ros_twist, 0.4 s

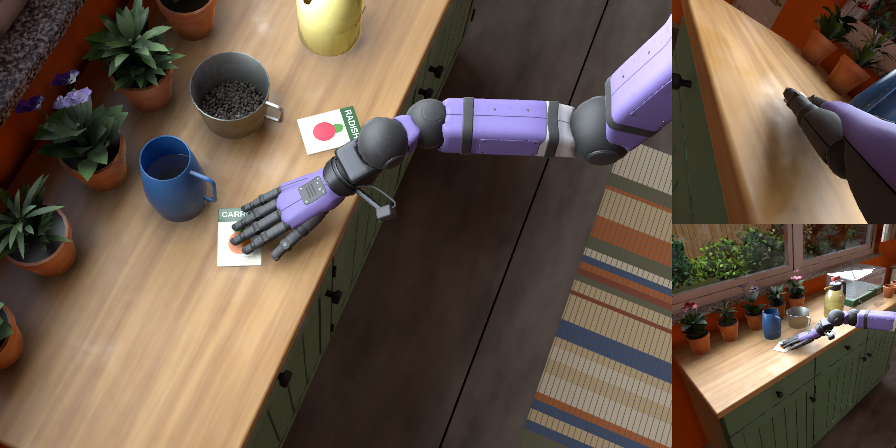R 464 251 829, 11 19 -98, 75 63 21, 26, tips 56 104 74, 27 140 93, 5 151 95, -18 142 92, -40 120 81. Base. Camera 259 697 2090, 11 -36 -93, -95 -33 1

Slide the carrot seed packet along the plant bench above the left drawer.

twist: {linear: {x: -0.026, y: 0.075, z: -0.005}, angular: {x: 0.00, y: -0.01, z: -0.16}}
gripper: {position: 0.026}
thumb: {thumb_x: 0.000, thumb_y: 0.000, thumb_z: 0.000}
index: {index_x: 0.000, index_y: 0.000, index_z: 0.000}
middle: {middle_x: 0.000, middle_y: 0.001, middle_z: -0.003}
ring: {ring_x: 0.000, ring_y: -0.003, ring_z: 0.002}
little: {little_x: 0.000, little_y: 0.000, little_z: 0.000}
cmd_vel: {linear: {x: 0.000, y: 0.000}, angular: {z: 0.000}}
